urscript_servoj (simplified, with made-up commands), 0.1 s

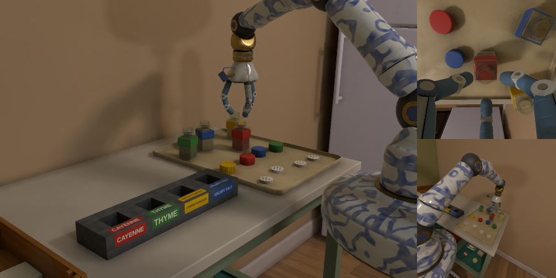R joints 7 41 -8 71 5 67 14, 614 -116 130, 1 -1 -100, 88 -48 2, 42, tips 0 -29 146, 25 15 147, -25 15 147. Torso joints 522. Base. Camera -204 930 444, 64 -71 -29, -74 -67 0
servoj([0.1210, 0.7235, -0.1367, 1.2442, 0.0862, 1.1649, 0.2480])
rq_move(179)
set_thumb([0.000, -0.029, 0.146])
set_index([0.025, 0.015, 0.147])
set_middle([-0.025, 0.015, 0.147])
set_torso([0.522])
set_base([0.000, 0.000, 0.0000])

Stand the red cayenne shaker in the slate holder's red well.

servoj([0.1218, 0.7279, -0.1356, 1.2684, 0.0877, 1.1336, 0.2459])
rq_move(178)
set_index([0.025, 0.015, 0.146])
set_middle([-0.025, 0.015, 0.146])
set_base([0.000, 0.000, 0.0005])
